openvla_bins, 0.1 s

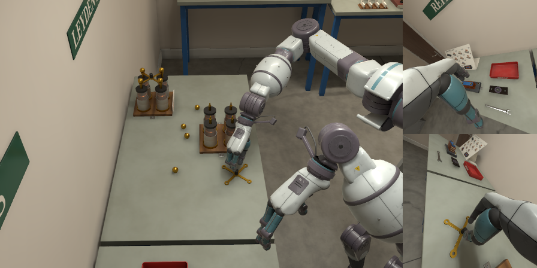R 144 123 1678, -2 79 62, -59 49 -64, 12, tips 22 35 153, 23 81 155, 9 54 93. L 203 224 1030, 2 76 65, 79 -41 46, 119, tips 22 14 152, 30 -130 154, 6 -130 154. Base. Camera 1243, -1 -76 -65

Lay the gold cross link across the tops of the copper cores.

128 129 129 128 128 128 25 128 128 128 128 128 128 128 128 128 128 128 128 128 128 128 255 128 128 128 128 128 128 128 128 128 128 128 128
